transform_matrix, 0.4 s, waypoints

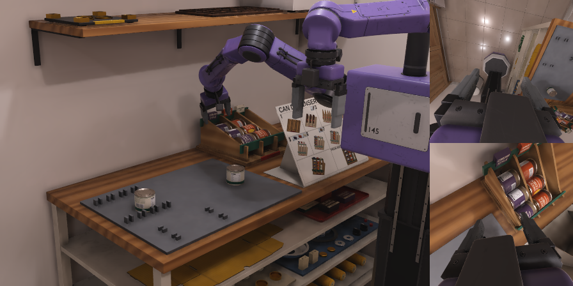R 96 -728 1076, -43 -31 -85, -86 42 29, 82. L 489 -17 1288, 0 0 -100, 0 -100 0, 94. Base. Camera 1449 621 1599, -67 -67 -31, -71 70 1
right matrix: -0.264 -0.863 -0.430 0.096 -0.855 0.416 -0.310 -0.728 0.446 0.286 -0.848 1.076; gripper: 0.082
left matrix: 1.000 0.000 -0.001 0.489 0.000 -1.000 0.001 -0.017 -0.001 -0.001 -1.000 1.288; gripper: 0.094
base: 0.000 0.000 0.000

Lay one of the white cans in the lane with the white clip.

right matrix: 0.318 -0.865 -0.388 0.180 -0.882 -0.120 -0.455 -0.700 0.347 0.487 -0.801 1.076
left matrix: 1.000 0.000 -0.001 0.489 0.000 -1.000 0.000 -0.017 -0.001 0.000 -1.000 1.288
